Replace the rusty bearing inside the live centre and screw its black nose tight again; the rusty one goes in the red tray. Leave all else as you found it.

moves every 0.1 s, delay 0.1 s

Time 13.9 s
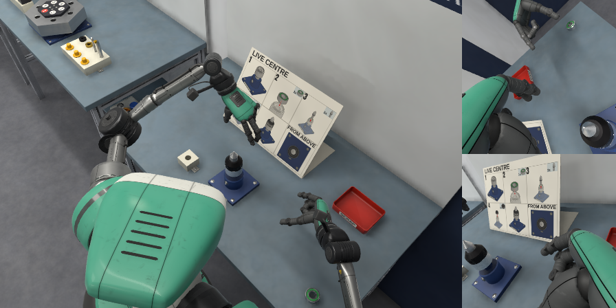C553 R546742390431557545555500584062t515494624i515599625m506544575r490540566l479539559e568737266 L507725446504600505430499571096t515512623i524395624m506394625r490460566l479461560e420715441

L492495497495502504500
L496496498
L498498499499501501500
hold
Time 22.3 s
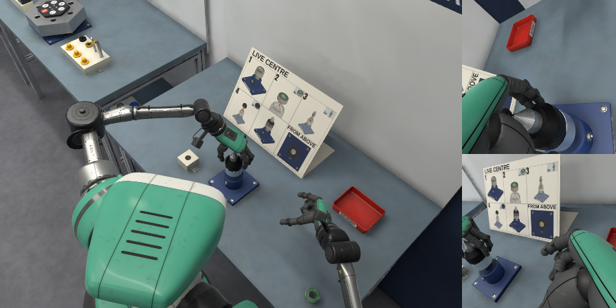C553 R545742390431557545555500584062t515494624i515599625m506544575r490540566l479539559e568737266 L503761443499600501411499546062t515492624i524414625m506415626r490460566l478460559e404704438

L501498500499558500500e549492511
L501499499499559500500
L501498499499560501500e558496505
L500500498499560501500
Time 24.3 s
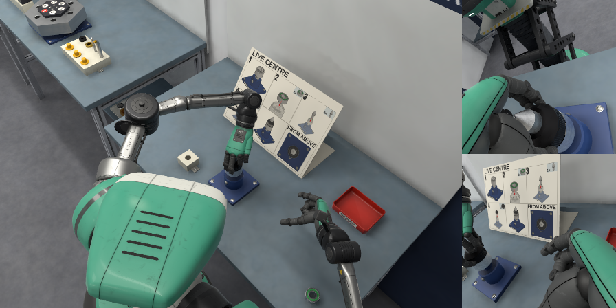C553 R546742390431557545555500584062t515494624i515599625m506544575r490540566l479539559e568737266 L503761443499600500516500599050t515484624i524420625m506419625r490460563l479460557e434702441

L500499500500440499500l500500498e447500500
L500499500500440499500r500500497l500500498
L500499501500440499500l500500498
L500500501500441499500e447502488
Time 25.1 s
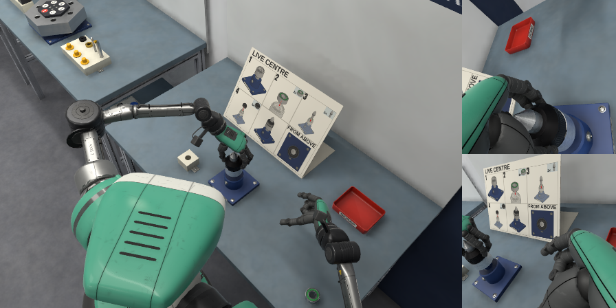C553 R545742390431557545555500584062t515494624i515599625m506544575r490540566l479539559e568737265 L503760443499600501401499515050t516485625i525420625m505420625r490459558l478459552e397704435

L500500501500453500500t502464490m500519495
L501500501500453500500r499499499
L501500502501452499500
L501500502501450499500i497518497r499498500e521490509
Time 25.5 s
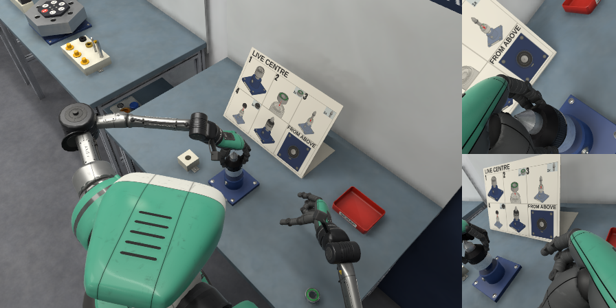C553 R545742390431557545555500584062t515494624i515599625m506544575r490540566l479539559e568737265 L503760442500600500413500452050t515485625i525421626m506421625r490459556l478458551e396704435

L501500502500445500500
L501499502500441500500t502464490m500517495e549481515
L501499502501440500500
L501499501501440500500e562483509
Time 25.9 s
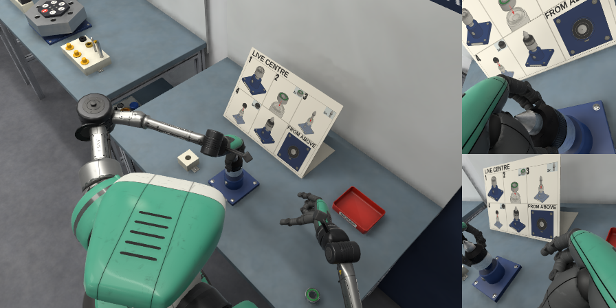C553 R546742390431557545555500584062t515494624i515599625m506544575r490540566l479539559e568737265 L503761442501600499473499404050t515486625i524421626m506421625r489457556l478458551e413698440

L500499501501440501500
L500499501500440501500e558491499
L500499500500440501500e553486494
Re500497499 L500499500500453501500e540482491
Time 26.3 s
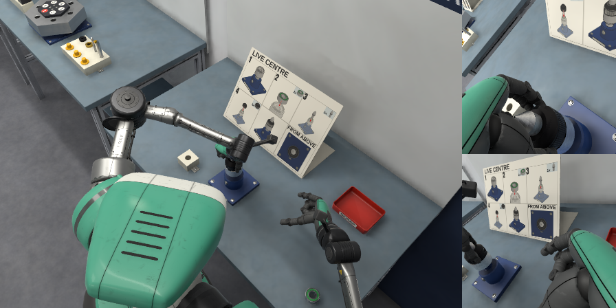C553 R546742390431557545555500584062t515494624i515599625m506544575r490540566l479539559e567736265 L503761443501600500553499415050t513486624i524421626m506421625r489457556l478458551e435693440

L500499500500475501500
hold
Lt506464490
hold
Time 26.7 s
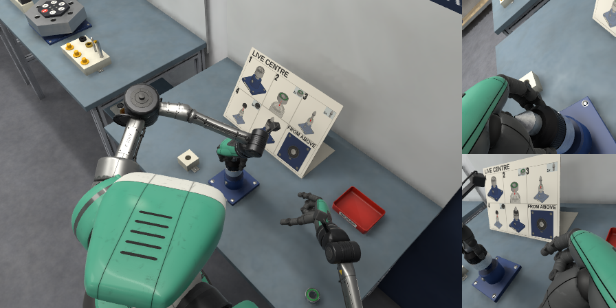C553 R546742390431557545555500584062t515494624i515599625m506544575r490540566l479539559e568736265 L503761443501600500570500429050t513486624i524421626m506420625r489457556l478458551e440691438

Lt503481497i499509499m500509498
L500499500500502501500t499500500i500501500m500500501
L500499500500504501500t499501500i500499500m500499500
L500499500500506500500t499501500i500499500m500498500
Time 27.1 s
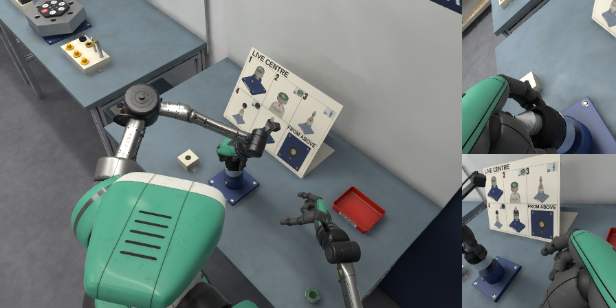C553 R546742390431557545555500584062t515494624i515599625m506544575r490540566l479539559e568736265 L503761443500600500569500427054t513488625i524420626m506419626r489457556l478458551e440690438

L500499500500518500500t500501500i500498500
L500499500500538500500t500502500i500497500m500497500e474496502
L499500501500553500500t500507500i500493500m500493500r500502503l500501503
L499500501500558500500t501505500i500495500m500495500r500501503e448504502
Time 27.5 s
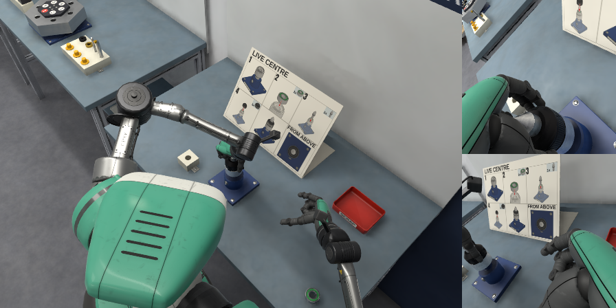C553 R546742390431557545555500584062t515494624i515599625m506544575r490540566l479539559e568737265 L503761443500600500529500404060t513491625i524416626m506415626r489457557l478459551e431690439

L499500500500559500500t501502500i500498500m501499500r500502507l501502506
L499500500500559500500t501499500i500501500l501501504
L499500500500559500500t501498500r500500504
L499500500500558500500r500500502l500500502
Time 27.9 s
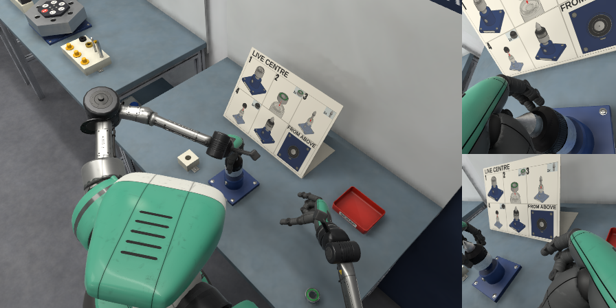C553 R546742390431557545555500584062t515494624i515599625m506544575r490540566l479539559e568736265 L503760443499600500449499414064t514493625i524414626m507414626r490459563l478461557e408696438

L499501500500555499500r500500502
L499501501499551499500l500500502
L499501501499547499500
L500500501499546499500r500501501l501500501
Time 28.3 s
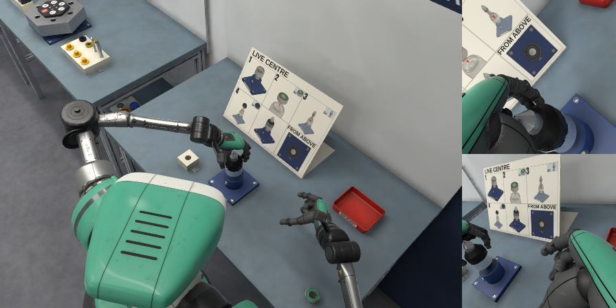C553 R546742390431557545555500584062t515494624i515599625m506544575r490540566l479539559e568736265 L503761443499600500405499470063t515492625i524414626m507414626r490459565l478461559e395703434

L500499501499545499500
L500499501499546500500
L501499500499549500500
L501499499499551500500
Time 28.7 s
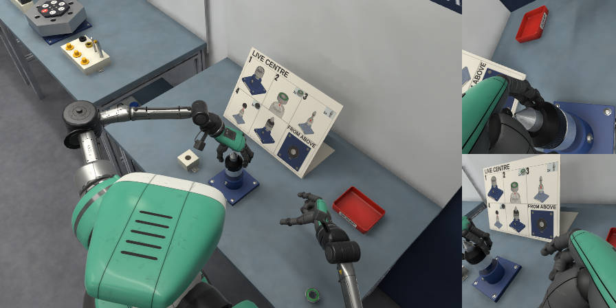C553 R545742390431557545555500584062t515494624i515599625m506544575r490540566l479539559e568736265 L503761443499600501406499534063t515492625i524414626m507414626r490460566l479461559e400703436

L501499499499554500500e539494512
L501499499499557500500
L501499499498559500500
L501500499499560501500e556499506
